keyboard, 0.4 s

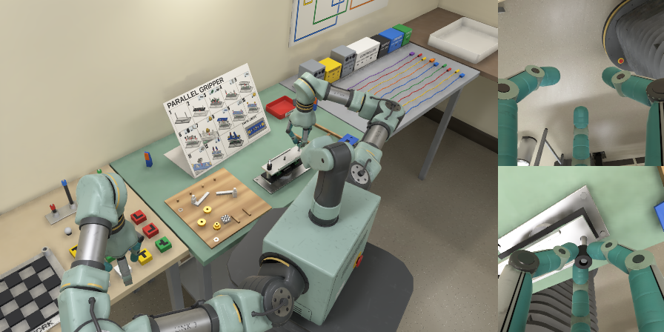R 214 1009 1243, -1 100 0, 95 1 -30, 12, tips 0 -12 146, 13 9 146, -13 7 146. L -262 831 562, 0 100 0, 55 0 84, 50, tips 0 33 147, 29 -16 147, -29 -17 146. Base. Camera 1130, 2 67 74, 100 -3 0

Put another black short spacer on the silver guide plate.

R> r1 s1 x12 thumb 0 -1 1 index 0 -1 0 L> s1
